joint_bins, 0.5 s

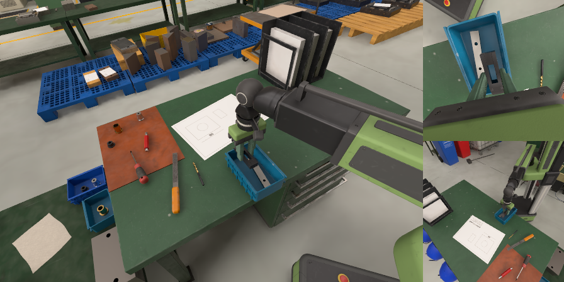R joints -63 120 0 -90 20, 340 571 110, 0 0 -100, -69 73 0, 32. Torso joints 667. Camera -117 510 678, 63 26 -73, 29 -95 -8

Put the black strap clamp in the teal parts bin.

128 128 128 128 128 0 107
